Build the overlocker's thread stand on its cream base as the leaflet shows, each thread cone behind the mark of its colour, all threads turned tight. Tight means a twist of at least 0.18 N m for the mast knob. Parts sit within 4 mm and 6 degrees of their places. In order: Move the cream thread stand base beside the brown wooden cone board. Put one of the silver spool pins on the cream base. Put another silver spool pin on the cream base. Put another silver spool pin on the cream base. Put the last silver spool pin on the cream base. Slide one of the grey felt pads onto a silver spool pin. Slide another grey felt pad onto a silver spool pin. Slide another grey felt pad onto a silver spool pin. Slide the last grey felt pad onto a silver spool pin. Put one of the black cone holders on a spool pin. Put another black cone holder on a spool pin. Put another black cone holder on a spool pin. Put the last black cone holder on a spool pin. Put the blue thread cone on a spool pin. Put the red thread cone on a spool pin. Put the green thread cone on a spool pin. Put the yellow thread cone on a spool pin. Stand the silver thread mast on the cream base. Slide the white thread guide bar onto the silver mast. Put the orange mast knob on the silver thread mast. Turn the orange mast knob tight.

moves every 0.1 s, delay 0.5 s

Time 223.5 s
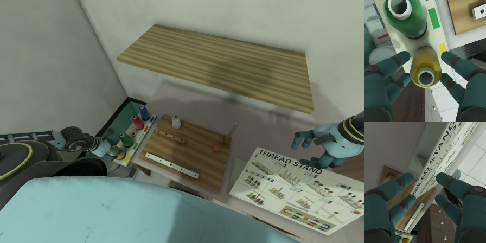C558 R595600282501600500512499401029t519477631i519523631m481523631r481477631e626551213 L416657304516597518575500434042t519529631i519471631m481470631r481530631e377546254 E518558

L559466527500496500500t499500500i500501500m500501500r500499500
L571481533500495500500t500496499i500507498m500507498r500493498
L576489535500495499500t500500501i500499500m500499500r500501500
L580492534500494499500
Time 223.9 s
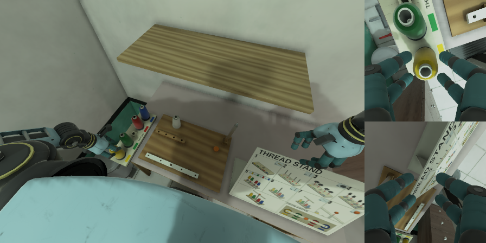C558 R595600282501600500512499401029t519477631i519523631m481523631r481477631e627551213 L418647305516597518576500435034t519526631i519475631m481475631r481526631e377543247 E518558

L581493530501494499500t500501501i500497501m500497501r500503501
L584493524501494499500
L585493519501494499500
L586493514501495499500e559518579
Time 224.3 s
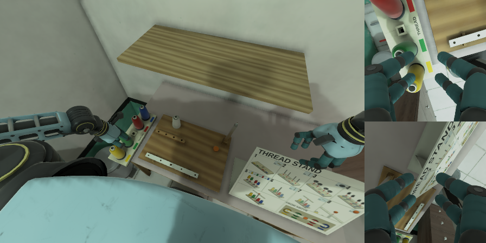C558 R595600282501600500512500401029t519477631i519523631m481523631r481477631e626551213 L437638315515597518579500438027t519523630i519479630m481479630r481521630e377549261 E518558

L587493510501495499500e568514573
L587493504501495499500
L587493499501494499500
L587493493500494499500
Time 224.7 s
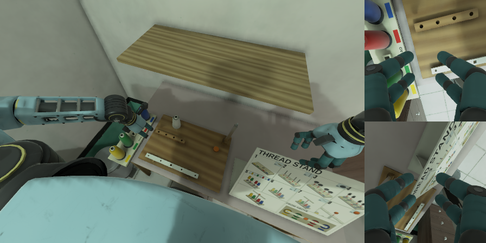C558 R595600282501600500512499401029t519477631i519523631m481523631r481477631e626551212 L461637323514597519582499443032t519524631i519476631m481476631r481524631e387556288 E518558

L587493489500494499500
L586493483500495499500
L585494479500495499500
L584494474500495499500
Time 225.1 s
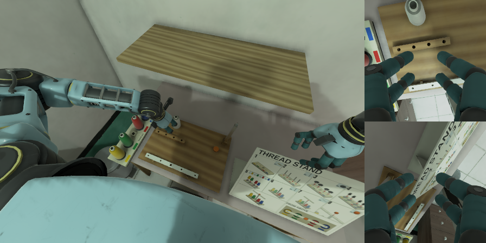C559 R595600281501600500512499401029t519477631i519523631m481523631r481477631e626551212 L487635326513597520586500448032t519524631i519476631m481476631r481524631e407560309 E518558

L582494471501494499500
L581494470501494499500
L579495473501495499500
L575499487500496499500
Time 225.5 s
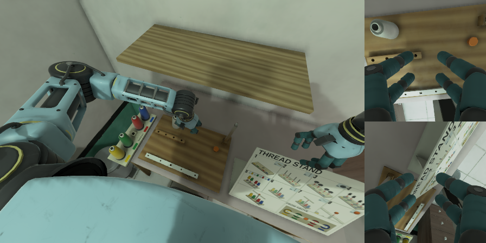C559 R595600281501600500512499401029t519477631i519523631m481523631r481477631e626551212 L514633323511597521589500454032t519524631i519476631m481476631r481524631e433564319 E518558

L567503503500497498500
L550506518
L533507524
L517506521
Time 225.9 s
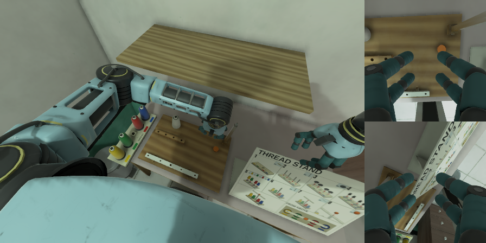C559 R595600281501600500512499401029t519477631i519523631m481523631r481477631e626551212 L539631315509597522591500459032t519524631i519476631m481476631r481524631e459567318 E518558

hold
L501501506501500499500
L499500502
hold
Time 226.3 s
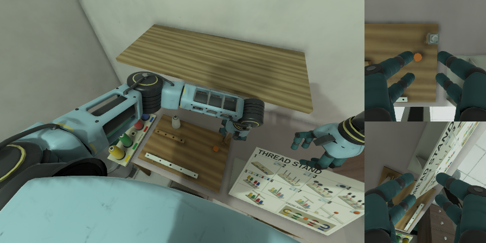C558 R594600282501600500512500401029t519477631i519523631m481523631r481477631e625551213 L557632318509597522593500462032t519524631i519476631m481476631r481524631e475568312 E518558

hold
hold
hold
hold
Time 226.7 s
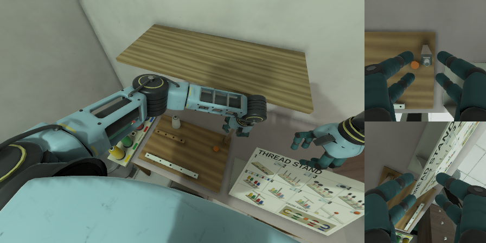C559 R595600281501600500512500401029t519477631i519523631m481523631r481477631e626551212 L559633321510597522593499462032t519524631i519476631m481476631r481524631e478568311 E518558

L497499499
hold
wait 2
L499500500
hold
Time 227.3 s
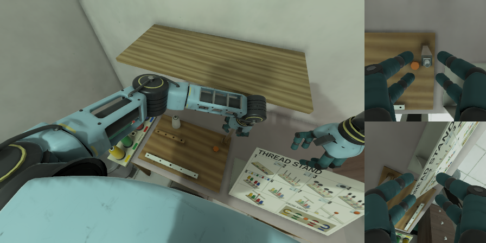C559 R595600281501600500512500401029t519477631i519523631m481523631r481477631e626551212 L559633321510597522593499462032t519524631i519476631m481476631r481524631e477568311 E518558

hold
L499504498
L499508497500499500500
L499511497
L499511498
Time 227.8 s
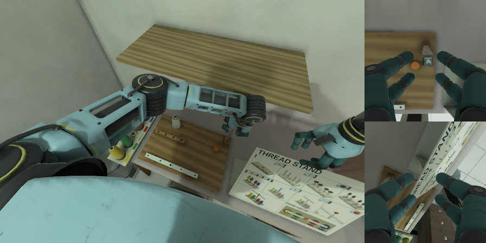C558 R595600281501600500512500401029t519477631i519523631m481523631r481477631e626551212 L559633321510597522593499462032t519524631i519476631m481476631r481524631e477568311 E518558

hold
hold
hold
Lt500494500i500505500m500505500r500495500
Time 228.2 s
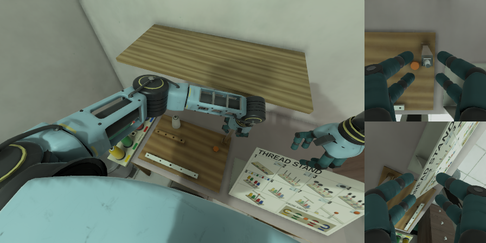C558 R595600281501600500512500401029t519477631i519523631m481523631r481477631e626551212 L559635321510597522593499463032t519524631i519476631m481476631r481524631e478569310 E518558

hold
Lt500494500m500505500r500495500
Lt500494500i500505500m500505500r500495500
Lt500494500i500504500m500505500r500495500
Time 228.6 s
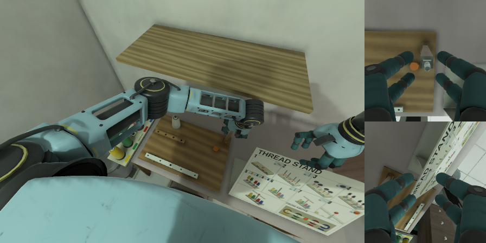C558 R595600281501600500512500401029t519477631i519523631m481523631r481477631e626551212 L559637321510597522593499463032t519524631i519476631m481476631r481524631e478570310 E518558

Lt500494500i500504500m500505500r500495500
Lt500494499i500504500m500505500r500495500
Lt500494499i500504500m500505500r500495500
Lt500499500i500499500m500505500r500495500
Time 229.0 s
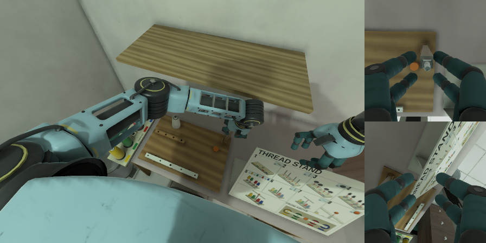C558 R595600281501600500512500401029t519477631i519523631m481523631r481477631e626551212 L559637321510597522593499463020t519517631i519481631m481481631r481519631e478570310 E518558

Lm500505500r500495500
Lm500505500r500495500
Li500501500m500505500r500495500
Lm500505500r500495500
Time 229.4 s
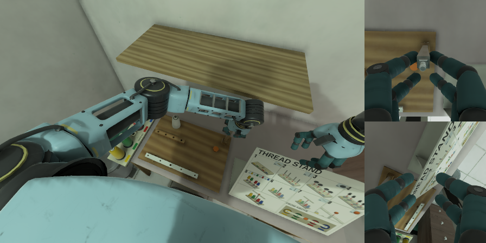C558 R595600281501600500512500401029t519477631i519523631m481523631r481477631e626551212 L559637321510597522593499463011t519511631i519484631m481487631r481513631e478570310 E518558

Lt500493497i500509497m500507496r500493496
Lt500488495i500517493m500514492r500486492
Lt500484492i500523489m500520487r500480487
Lr500481489
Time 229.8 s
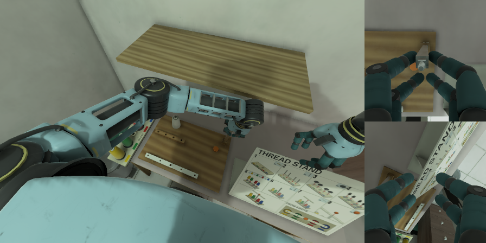C558 R595600281501600500512500401029t519477631i519523631m481523631r481477631e626551212 L559637321510597523593499463013t519511632i519482631m481492631r481508631e478570310 E518558

Lm500519489r500481489
L499499499i500523489
hold
hold
hold
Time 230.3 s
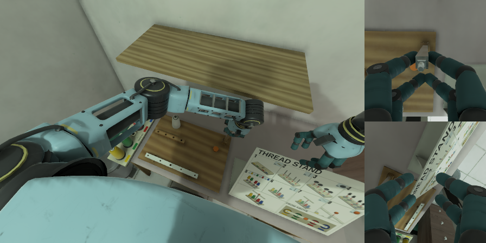C559 R595600281501600500512500401029t519477631i519523631m481523631r481477631e626551212 L559637321510597522593499463008t519509630i519484631m481495630r481505630e478570310 E518558

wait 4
L499491499
L499484499
L498477499
L497475499
L496473499
L491473499
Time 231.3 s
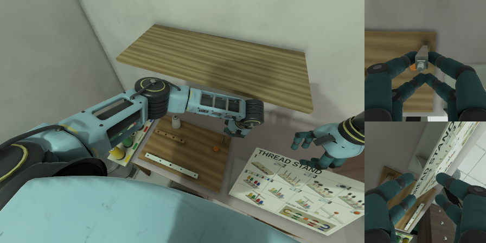C559 R595600281501600500512500401029t519477631i519523631m481523631r481477631e626551212 L559637321510597522593499463008t519509630i519484631m481495630r481505630e478570310 E518558

L473479499
L452486499
L432493498
L419496498
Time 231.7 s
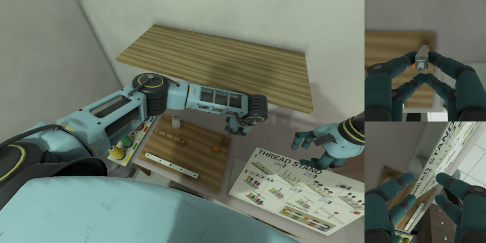C559 R595600281501600500512500401029t519477631i519523631m481523631r481477631e626551212 L559630320510597523593499463008t519509630i519484631m481495630r481505630e477566311 E518558

L413498497
L411498497
L411499497499499501500
L411498497
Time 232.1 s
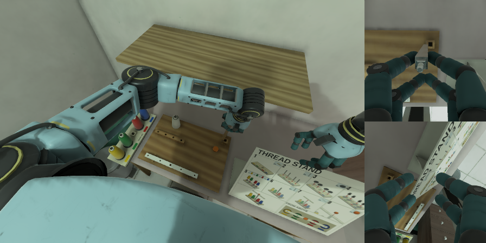C558 R594600281501600500512500401029t519477631i519523631m481523631r481477631e625551212 L548625320510597523593499463008t519509630i519484631m481495630r481505630e466564317 E518558

L411498499
L411498500t500487494
L411497502
L411497503
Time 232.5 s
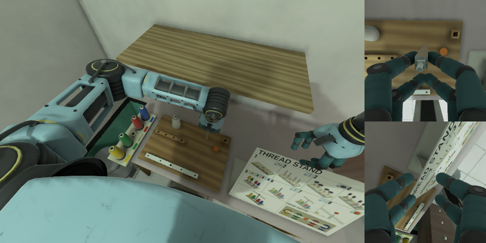C559 R595600281501600500512500401029t519477631i519523631m481523631r481477631e626551212 L523624320511597523593498463008t519509630i519484631m481495630r481505630e442563320 E518558

L411496505
L412497507
L412499509
L413501511
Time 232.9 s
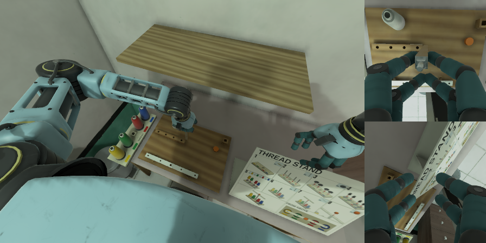C559 R595600281501600500512500401029t519477631i519523631m481523631r481477631e626551212 L496624320511597523593498464008t519509630i519484631m481495630r481505630e415560314 E518558

L413503513500499501500
L414505514
L416507515e477487435
L420508515e486491445
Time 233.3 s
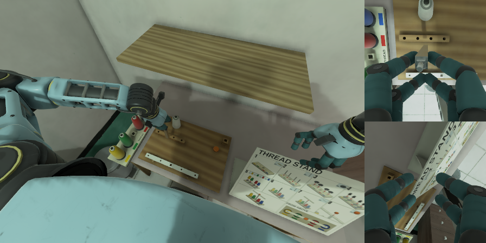C559 R595600281501600500511500401029t519477631i519523631m481523631r481477631e626551212 L474623322511597522593498463008t519509630i519484631m481495630r481505630e396557300 E518558

L435510513
L452512509
L472510505
hold
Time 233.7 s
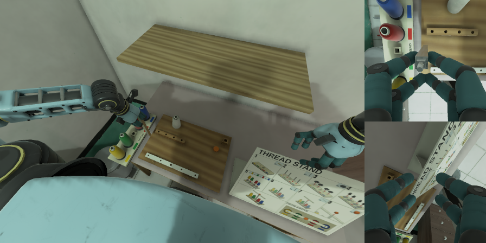C558 R595600282501600500512500401029t519477631i519523631m481523631r481477631e626551213 L444625327510597522593498464008t519509630i519484631m481495630r481505630e379550271 E518558

L495502500
hold
hold
hold
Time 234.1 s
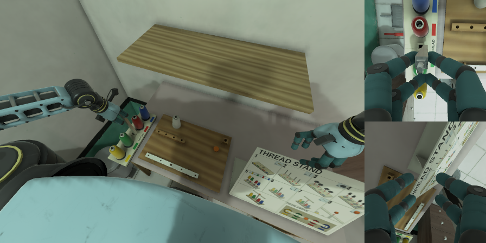C558 R595600282501600500512499401029t519477631i519523631m481523631r481477631e627551213 L427628330510597522593498464008t519509630i519484631m481495630r481505630e377549261 E518558

hold
hold
L501499499
L502499498
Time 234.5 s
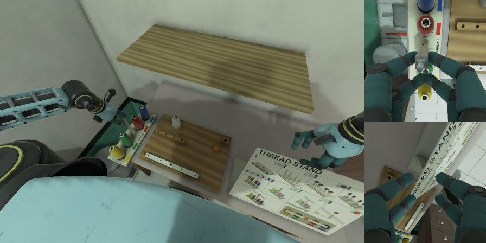C558 R595600282501600500512499401029t519477631i519523631m481523631r481477631e626551213 L426629331510597522593499464008t519509630i519484631m481495630r481505630e377549261 E518558

hold
hold
hold
hold
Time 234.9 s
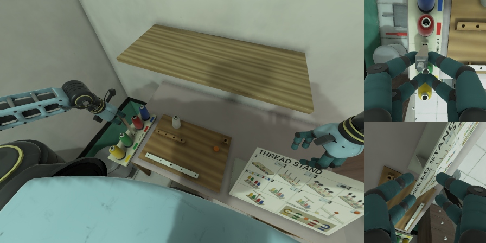C558 R595600282501600500512499401029t519477631i519523631m481523631r481477631e626551213 L426629331510597522593499464008t519509630i519484631m481495630r481505630e377549261 E518558

L501501500501501502500
L503503500501502503500
L503506500
L502507499501501502500
L501506499i500524488
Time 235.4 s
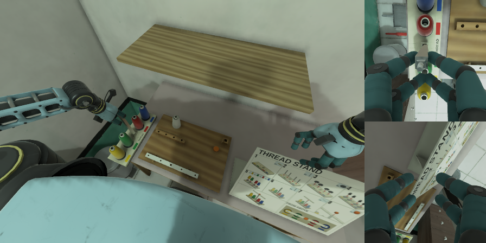C558 R595600282501600500512499401029t519477631i519523631m481523631r481477631e626551213 L426629330510597522593499464008t519509630i519484631m481495630r481505630e377549261 E518558

hold
hold
hold
hold
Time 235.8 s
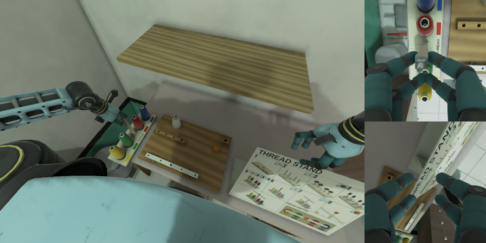C558 R595600282501600500512499401029t519477631i519523631m481523631r481477631e626551213 L427630331508597523593502463008t519509630i519484631m481495630r481505630e377549263 E518558

L498500500
L497497499
L497497499
hold
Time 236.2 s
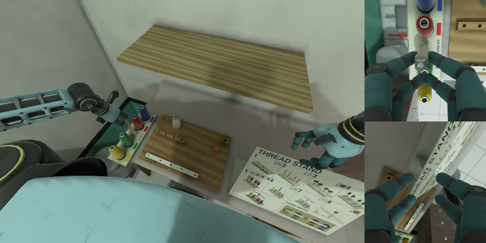C558 R595600282501600500512500401029t519477631i519523631m481523631r481477631e626551213 L427630331507597524593502463008t519509630i519485630m481495630r481505630e377549264 E518558

hold
hold
hold
hold
L501499499
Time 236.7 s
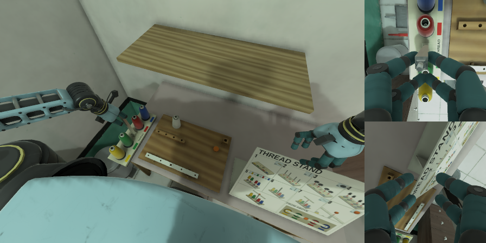C558 R595600282501600500512499401029t519477631i519523631m481523631r481477631e627551213 L427630331507597523593502463008t519509630i519485630m481495630r481505630e377549263 E518558

hold
hold
L501499498
hold
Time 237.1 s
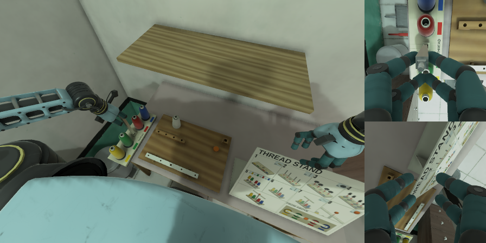C558 R595600282501600500512500401029t519477631i519523631m481523631r481477631e626551213 L426630331507597523593502463008t519509630i519485630m481495630r481505630e377549263 E518558

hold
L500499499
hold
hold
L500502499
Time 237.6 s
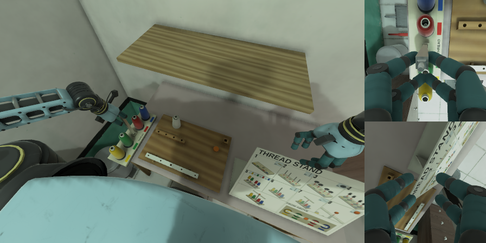C558 R595600282501600500512499401029t519477631i519523631m481523631r481477631e626551213 L427630331507597523593502463008t519509630i519485630m481495630r481505630e377549263 E518558

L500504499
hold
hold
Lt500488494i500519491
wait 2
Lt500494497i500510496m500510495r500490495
